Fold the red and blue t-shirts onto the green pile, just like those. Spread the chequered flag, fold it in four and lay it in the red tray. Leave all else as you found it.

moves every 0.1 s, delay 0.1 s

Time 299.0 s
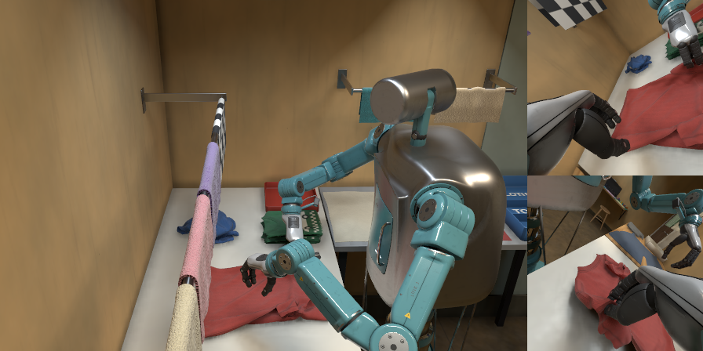C526 R524727563500600499498499400000t516540623i522554625m504554624e565687643 L496705500488599512570517431032t514477624i521430625m504430626e564686428

R502493479507498500500
R501496479507499500500
R501500480508499500500
R501506481508499500500
R501511482507500500500
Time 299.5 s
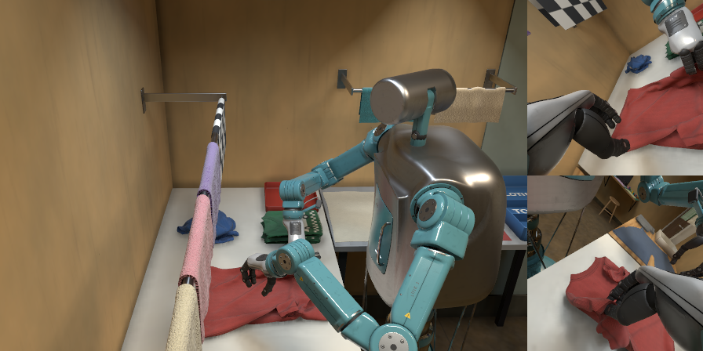C526 R525725553500599512501512401000t516540623i522554625m504554624e555688632 L496705500488599512570517431032t514477624i521430625m504430626e564686428

R501514483507500500500
R501515484507500501500
R500515486507500501500
R500515488506500500500
R500513491504500500500
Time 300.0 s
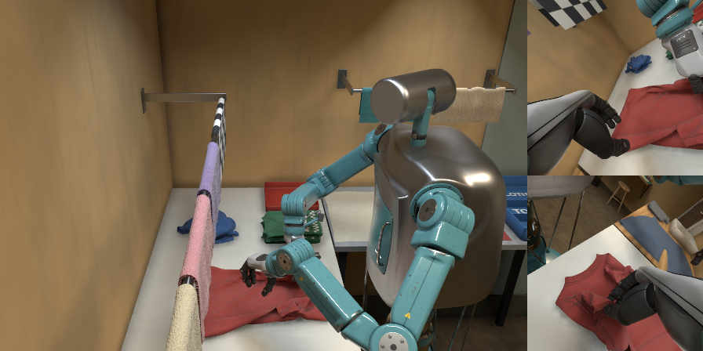C526 R525732544499597525501525403000t516540623i522554625m504554624e550691620 L496705500488599512570517431032t514477624i521430625m504430626e564686428

R501511493503500500500
R501509495502500500500
R500506497
R500503498501500500500
hold
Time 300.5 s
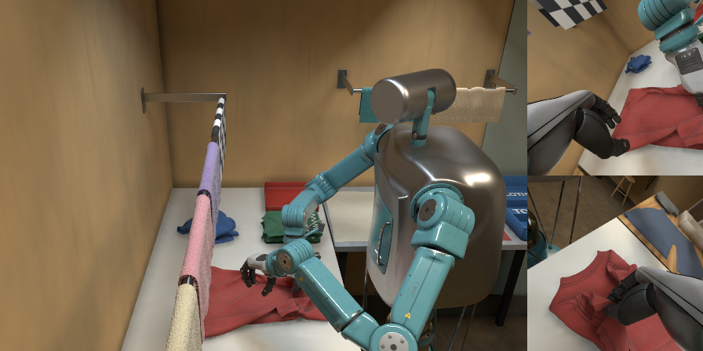C526 R525737541500595530501530405000t516540623i522554625m504554624e549692615 L496705500488599512570517431032t514477624i521430625m504430626e564686428

R500500500
hold
hold
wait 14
R500501497
R500501495
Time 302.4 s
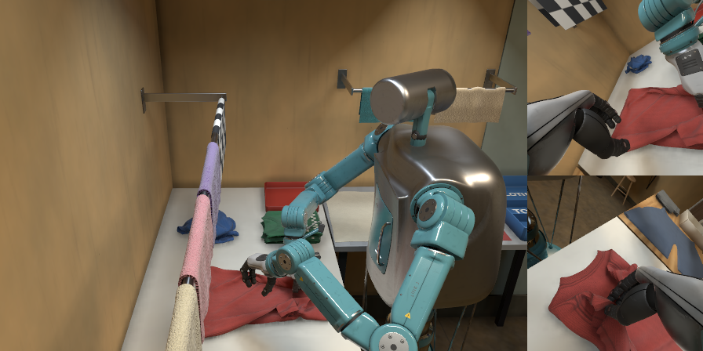C526 R525737541500595531501531405000t516540623i522554625m504554624e549692614 L496705500488599512570517431032t514477624i521430625m504430626e564686428

R500501494
R500501494
R500501495t501515494i498489496m500497499
R500500497t500503499i498498499m500502501
R500500498t499495501i499505501m500506502
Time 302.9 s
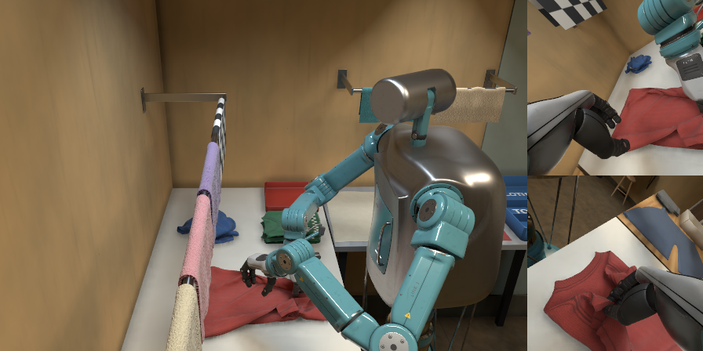C526 R525738538500595531501531405000t516540623i522554625m504554624e549693612 L496705500488599512570517431032t514477624i521430625m504430626e564686428

R500500498i499505500m500505501
R500499497t500490501i500509500m500508501
R500499497t500496500i500503500m500502500
R500500497t500493500i500506500m500506500
R500500497t500498500i500501500m500502500
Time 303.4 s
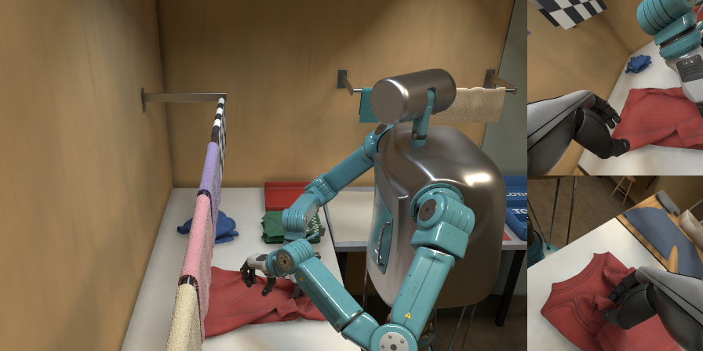C526 R525738537500595531501531405015t515532624i521562625m504562625e548693611 L496705500488599512570517431032t514477624i521430625m504430626e564686428

R500500497t500494500i500506500m500506500
R500499498t500498500i500502500m500502500
R500496498499500500500t500496500i500504500m500504500
R500492497498500500500t500498500
R499487496497500500500t500497500
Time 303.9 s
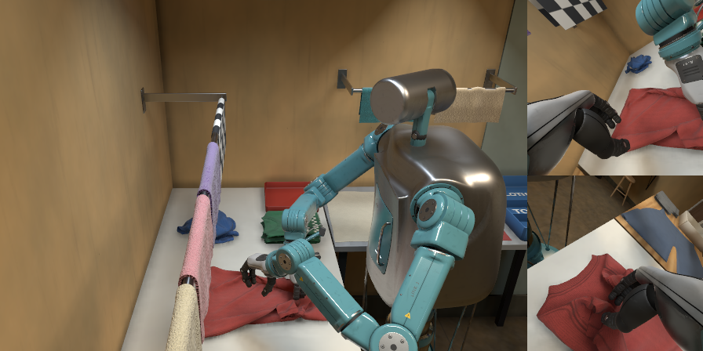C526 R525736535500595530501530405026t515526624i521567625m504568625e548692610 L496705500488599512570517431032t514477624i521430625m504430626e564686428

R498483496496501500500i500501500
R495478501494503500500
R492475507492505500500
R489473513490507501500
R486474517490508501500
